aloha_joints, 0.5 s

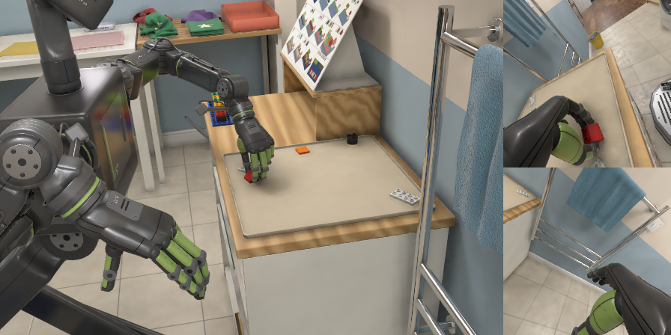R joints 117 114 -68 129 -79 98 -164, 240 -440 242, 0 0 -100, 100 0 0, 96, tips 15 -12 123, 21 106 124, 4 106 125, -13 107 122, -28 104 102. L joints 70 81 -81 127 92 -47 -19, 356 234 23, -1 0 -100, -50 87 0, 29, tips 15 -24 125, 24 -68 126, 7 -69 126, -10 -40 66, -21 -39 60. Torso joints 301. Base. Camera 391 -976 679, -3 88 -47, 100 0 -6
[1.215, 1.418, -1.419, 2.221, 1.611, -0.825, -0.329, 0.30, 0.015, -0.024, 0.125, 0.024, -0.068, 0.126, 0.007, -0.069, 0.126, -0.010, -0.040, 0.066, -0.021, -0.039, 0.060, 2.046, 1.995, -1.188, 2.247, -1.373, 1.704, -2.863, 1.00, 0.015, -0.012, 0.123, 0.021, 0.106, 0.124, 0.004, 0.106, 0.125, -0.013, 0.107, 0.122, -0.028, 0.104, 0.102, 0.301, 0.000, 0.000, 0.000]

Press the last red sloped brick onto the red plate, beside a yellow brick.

[1.218, 1.416, -1.416, 2.223, 1.611, -0.831, -0.323, 0.11, 0.021, -0.068, 0.104, 0.021, -0.043, 0.117, 0.006, -0.048, 0.116, -0.010, -0.040, 0.063, -0.020, -0.039, 0.056, 2.046, 1.995, -1.188, 2.247, -1.373, 1.704, -2.864, 1.00, 0.015, -0.012, 0.123, 0.021, 0.106, 0.124, 0.004, 0.106, 0.125, -0.013, 0.107, 0.122, -0.028, 0.104, 0.102, 0.301, 0.000, 0.000, 0.000]
